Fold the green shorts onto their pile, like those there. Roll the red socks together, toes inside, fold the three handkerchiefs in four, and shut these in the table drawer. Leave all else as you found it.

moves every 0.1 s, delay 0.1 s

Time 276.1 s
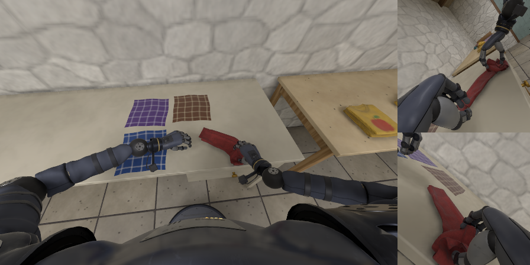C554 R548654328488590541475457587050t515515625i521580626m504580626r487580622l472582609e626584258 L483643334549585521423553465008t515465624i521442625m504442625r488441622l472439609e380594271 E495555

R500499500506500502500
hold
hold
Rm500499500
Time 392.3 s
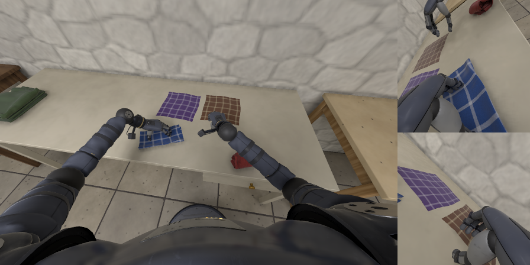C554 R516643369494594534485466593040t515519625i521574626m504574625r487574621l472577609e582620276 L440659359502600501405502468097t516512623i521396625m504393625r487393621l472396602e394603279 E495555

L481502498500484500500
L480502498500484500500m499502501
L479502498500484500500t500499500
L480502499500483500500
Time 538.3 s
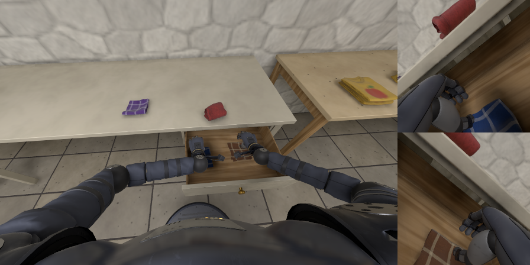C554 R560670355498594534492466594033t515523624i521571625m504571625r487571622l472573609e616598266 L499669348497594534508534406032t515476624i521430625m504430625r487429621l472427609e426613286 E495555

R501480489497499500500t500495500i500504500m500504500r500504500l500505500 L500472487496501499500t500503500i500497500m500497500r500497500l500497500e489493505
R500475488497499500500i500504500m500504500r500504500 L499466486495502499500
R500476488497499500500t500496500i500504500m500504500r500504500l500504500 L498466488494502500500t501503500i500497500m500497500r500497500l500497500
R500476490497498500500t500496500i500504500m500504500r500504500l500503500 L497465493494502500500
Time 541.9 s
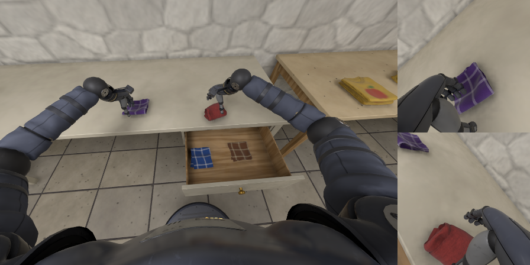C554 R519618380501600500450500587096t515488623i521605624m504606625r487607622l472605602e594580309 L409623378501600494508494401058t515489624i521417625m504417625r487416621l473414610e378576283 E495555

hold
L500500500
hold
hold
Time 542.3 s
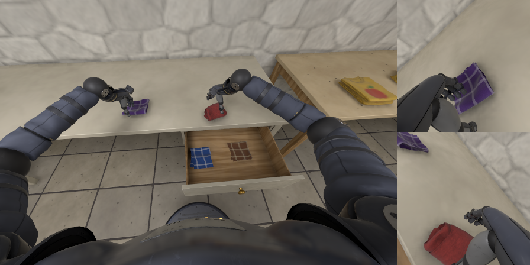C554 R519618380500600500450500587096t515488623i521605624m504606625r487607622l472605602e594581309 L409623378501600494509494401058t515489624i521417625m504417625r487416621l473414610e378576283 E495555

L500500501
hold
hold
hold
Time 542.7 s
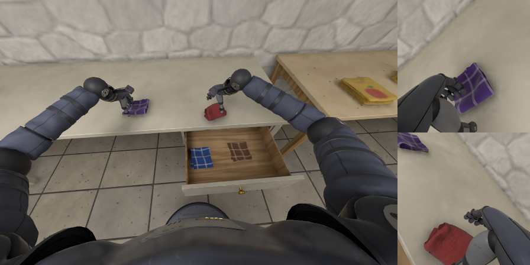C554 R519618381500600500450500587096t515488623i521605624m504606625r487607622l472605602e594581309 L409623379500600494509494401058t515489624i521417625m504417625r487416621l473414610e378576283 E495555

hold
R500500500
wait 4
R499503500 L500503500
R498507500501500501500 L500506500
R498511500 L500509501499500500500
R498512500501500501500 L500510501
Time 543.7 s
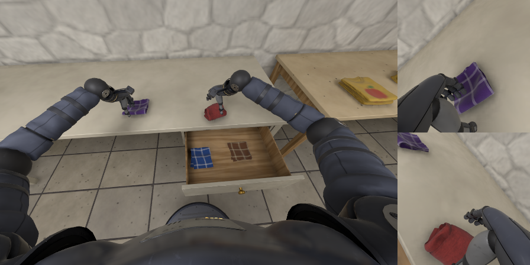C554 R519620381500600501450499587096t515488623i521605624m504606625r487607622l472605602e594582309 L409625379501600494509494401058t515489624i521417625m504417625r487416621l473414610e378577283 E495555

R498511500501500501500 L500511501499500500500
R498509500502500501500e501502499 L500511501
R499507500 L500511502
R500506500 L500511502499500500500
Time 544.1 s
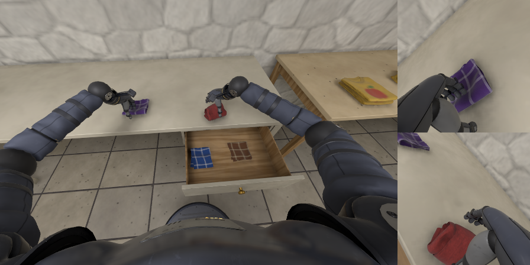C554 R518624381499600503450497587096t515488623i521605624m504606625r487607622l472605602e594583308 L409630379501600493509493401058t515489624i521417625m504417625r487416621l473414610e380579284 E495555

R500507500 L500509501
R500509500 L500507500
R500510500 L500504496
R500510500 L501502492
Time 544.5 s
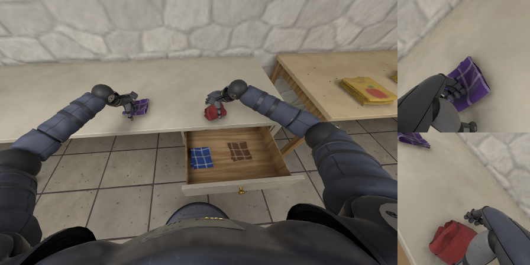C554 R518627381498600503451496587096t515488623i521605624m504606625r487607622l472605602e593585308 L409633380501600492509492401057t515489624i521418625m504417625r487416621l473414610e380580284 E495555

R500509500 L501502490
R500508500 L501502489t501499500i499501500r500503500l500503500
R499508500 L501502487m500501500r500501500l500501500e493496492
R499506500t500502501i500498501m500498500r500497500l500498501 L500502486t500499500i500501500m500501500r500502500l500502500
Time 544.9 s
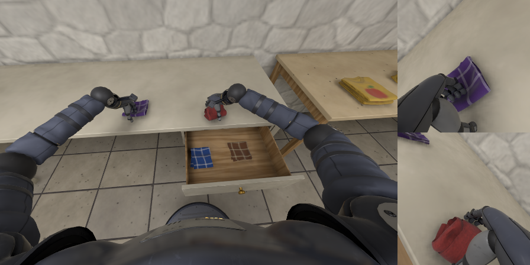C554 R518631381498600503451496587096t515488623i521605624m504606625r487607622l472605602e593586307 L409633376501600493509493401058t515489624i521417625m504417625r487418621l473416610e378579281 E495555

R500503500 L501502485498500499500t500495500i500503500r500504500l500504500
Rt500504501i500496501m500496500r500497499l500498501 L501502485t500499500i500502500m500502500r500501500l500500499
R500500500r500498499l500498501 L501502485t500496500i500503500r500504500l500503500
Rt500504501i500496500m500497500r500497500l500499501 L501502484t500501500i500502500m500502500r500499500l500498500
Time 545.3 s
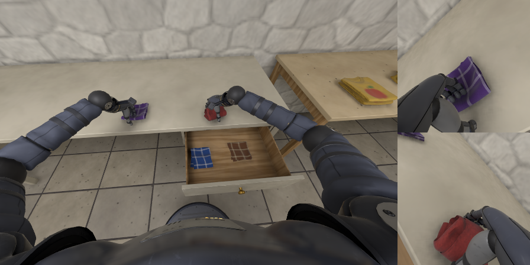C554 R518633381498600503451496587096t516491624i521602625m504603625r487603622l472602603e593587307 L410633370501600492509492401054t515486624i521418625m504418625r487420621l473418609e374579277 E495555

Rt499505501i500497501m500499500r500497500l500498501 L501502483t500496500i500502500m500501500r500503500l500503500
Rt500510502i500496501m500498500r500495500l500496502 L501502483t500501500i500501500m500500501r500499500l500500499
Rt500501500i500499500m500499500r500495500l500498501 L501502482t500496500i500503500m500501500r500503500l500503500
Rt500502500i500498500m500499500r500495500l500496502 L501503483500500500500t500501500m500503500r500499500l500499500
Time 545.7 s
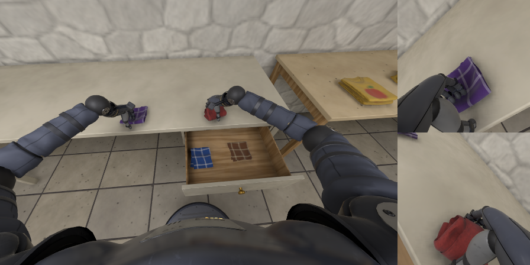C554 R518633381498600503451496587086t515498625i521597626m504600625r487598621l472599605e593587307 L410633363501600492509492401051t515485624i521419625m504418625r487422621l473420609e371578272 E495555

Rt500499499i500500499m500497500r500498500l500502499 L501504487505500501500t500496500i500502500m500501500r500503500l500502500
Rt500502499i500497499m500495500r500497500l500499500 L500506490511500501500t499500500i500502500m500503500r500499500l500499500
Ri500497500m500495500l500499501 L500507492515500501500t500497500m500501500r500503500l500503500
Rt500504500i500495500m500495500r500496500l500495502 L500507492515500502500t500493499i500504500m500502500r500503500l500503500
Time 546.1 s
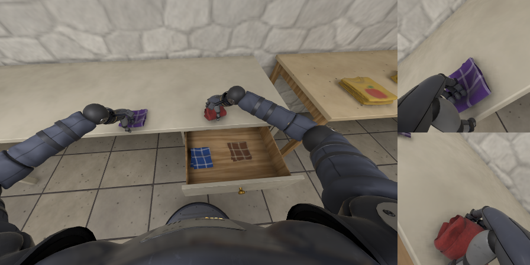C554 R518633381498600503451496587082t515499624i521595625m504596625r488594621l472598605e593587307 L410634359500600504509504400047t515483624i521421625m504421625r487423621l473421609e368579263 E495555

Rt500505500i500495500m500495500l500495503 L501507492515500502500t500499500i500501500m500500501
Rt500505500i500495500m500495500r500495500l500494503 L501506493516500501500t500496499i500503500m500502500r500502500l500502500
Rt500504500i500496500m500495500 L501506494516500501500t501494499i500504500m500503500r500502500
Rt500504500m500499500r500494500l501494501 L501506494516500501500i500504500l500501500
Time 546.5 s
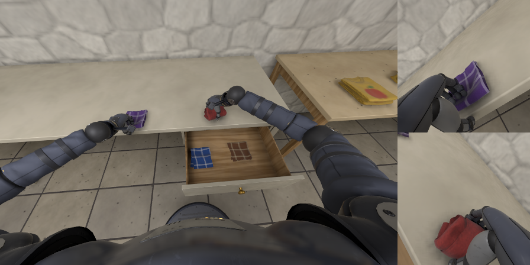C554 R518633381498600503451496587072t515504624i521590625m504591625r488590621l472593608e593587307 L410636357498597525508525404044t515479624i521423625m504420625r487426621l473424609e366580257 E495555

Rt500509500i500495500m500498500r500495500l500495500 L501506494516500501500t500493499i500505499m500504499l500502500
Rt500513500i500493500m500497500r500495500l500497500 L501505494515500501500t500496500i500504500m500503500r500502500l500502500e502511484
Rt500511500i500493500m500495500r500496500l499499499 L501504495514500501500i500503500m500503500l500502500e502510486
Rt500510499i500493500m500494500r500495500l499498498 L501503495513500501500t500498500i500503500r500502500l500502500
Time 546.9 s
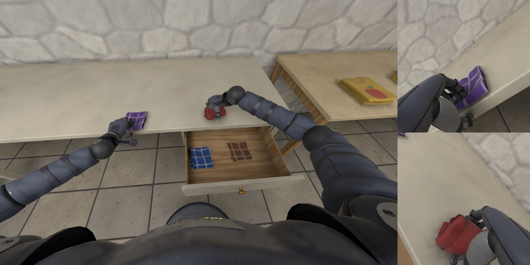C554 R518633381498600503451496587055t516514624i521582625m504587625r488583621l473582611e593587307 L411637355496587549508549413033t515473623i521427625m504424625r487428621l473426609e367586248 E495555

Rt500508499i500493500m500493500r500494500l499497498 L501502495511500501500t500497500i500503500m500503500r500502500l500503500
Rt500506499i500494499m500494499r500493500l500495498 L501502496510500501500i500504500r500503500
Ri500496500m500495500r500493500l500495499 L501502496510500501500t500496500i500504500m500503500l500502500
Rt500501500m500496500r500494500l500496500 L500501496510500501500t500501501i500503500r500502500l500503500
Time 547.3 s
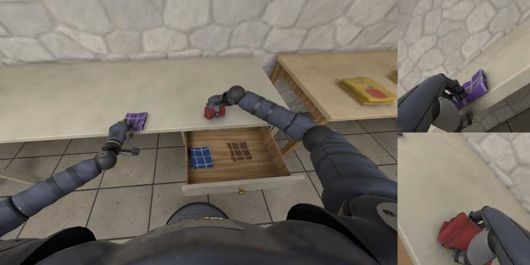C554 R518633381498600503451496587039t516522624i521574625m504579625r488576621l473577609e593587307 L411638354495578563507563423028t515470623i521429625m504428625r487431621l472429609e369591243 E495555

Rt500499500r500495500l500497500 L500501496510500501500t500500501i500505500m500504500r500504500l500504500
Ri500498500m500497500r500496500l500497500 L500500496510500501500t500499501i500505500m500508500r500504500l500505500
L500500497509500501500t500497500i500505500m500504500r500504500l500504500
Ri500499500l500498500 L500500498508500500500i500505500m500504500r500503500
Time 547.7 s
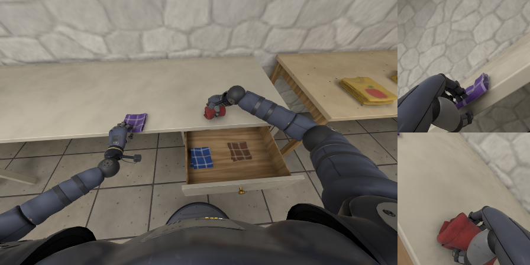C554 R518633381498600503451496587038t516521624i521573625m504576625r488570622l473572609e593587307 L411638353494568573506574433021t515469624i521434626m504434625r487435621l472434609e372595239 E495555

Rt499500501 Li500501500m500501500r500504500l500503500
Rr500499500 Lt500495499i500503499m500502500r500504500l500503500
Rl500499500 Lt499500500m501500500
Ri500499500m500499500r500498500 Lt500497499i500504499m500501500r500503500l500502500
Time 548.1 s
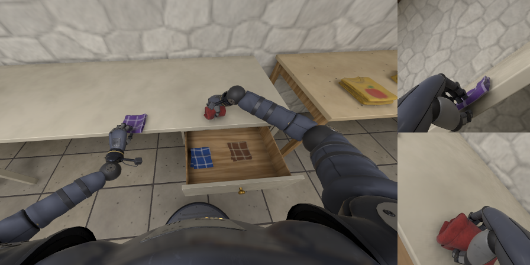C554 R518633381498600503451496587039t515520625i521572625m504575625r487569622l473570609e593587307 L411637352494563577506577437015t515466624i521438625m504436625r487440622l472438609e372596238 E495555

Rl500499500 Lt500496498i500505499l500502500
Rr500498500l500499500 L500501499
Rt500502500m500499500l500499500 Lt500497499
Ri500499500 L500501500500500500500
Rl500499500
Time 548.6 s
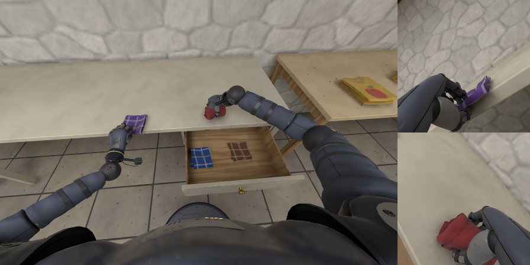C554 R518633381498600503451496587037t515521625i521571625m504574625r487568622l472569609e593587307 L411637352494563577506577437010t515463622i521439625m504436625r487441622l472440609e372596238 E495555

R500498500m500499500r500498500 L500500500496500500500m500501499
R500494500501500501500i500499500l500499500 L500496501490500499500
R500491500502500501500m500499500 L500495501490500499500m500501500
R500490499502500501500l500499500 L500495500497500500500r500501500
